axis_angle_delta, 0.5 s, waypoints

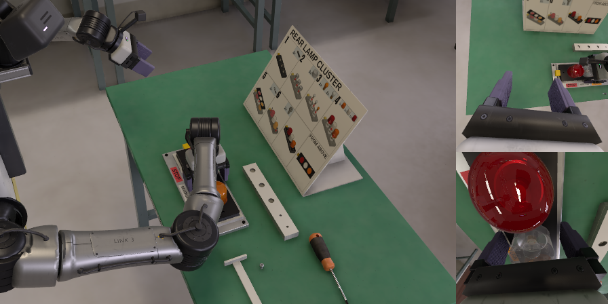R 551 24 862, 0 0 -100, 100 -3 0, 92. L 499 329 1062, 70 -17 -69, -23 -97 0, 66. Base. Camera 169 -932 1979, 30 65 -70, 91 -41 1

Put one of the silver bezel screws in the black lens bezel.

right position: 0.1 -1.5 4.8; rotation: 0.05 -0.08 -1.00 0.3; gripper: 8.8
left position: 0.0 0.0 0.0
base: 0.0 0.0 0.0
